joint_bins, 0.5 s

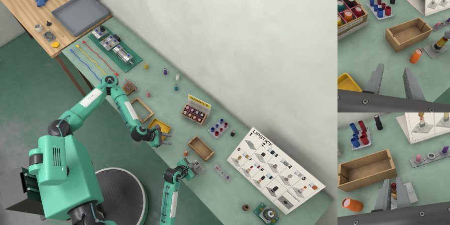R joints 39 33 -43 115 18 -76 -136, 669 -164 83, 79 13 -60, 14 -99 -2, 10. L joints 77 35 -90 123 28 -71 -106, 589 35 102, 72 -29 -63, -38 -93 0, 36. Torso joints 562. Base. Camera 443 -468 1490, 14 43 -89, 90 -43 -7

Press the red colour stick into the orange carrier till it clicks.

125 128 126 125 125 134 129 20 128 128 128 127 128 128 128 84 128 128 128 128
